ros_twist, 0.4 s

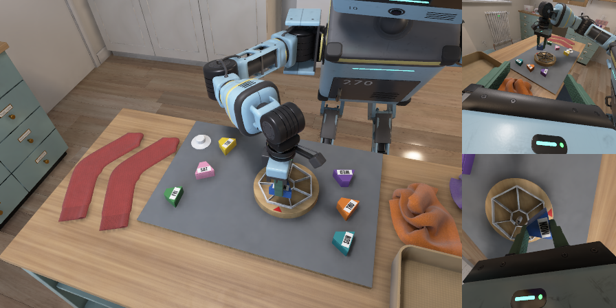R 587 -251 913, 0 0 -100, 100 -9 0, 41. L 408 189 1072, 40 -88 -24, -91 -39 -12, 110. Base. Camera 1101 -201 1600, -64 -21 -74, -21 97 -9

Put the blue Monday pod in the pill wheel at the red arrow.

right_twist: {linear: {x: -0.013, y: -0.006, z: -0.011}, angular: {x: 0.00, y: -0.01, z: -0.11}}
right_gripper: {position: 0.036}
left_twist: {linear: {x: 0.000, y: 0.000, z: 0.000}, angular: {x: 0.00, y: 0.00, z: 0.00}}
left_gripper: {position: 0.110}
cmd_vel: {linear: {x: 0.000, y: 0.000}, angular: {z: 0.000}}
